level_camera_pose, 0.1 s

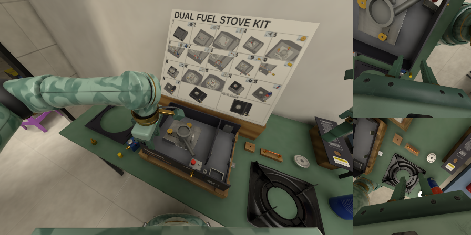R 425 288 182, 0 100 0, 94 -1 34, 32. L -77 377 218, 1 100 0, -24 0 -97, 43. Base. Head 0 50. Camera 545, 0 76 64, 100 0 0
R606572295500600500594499534032 L481594305501600500476500403043 B500500500 E500500

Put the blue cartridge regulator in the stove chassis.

L475594307500600500506500400043
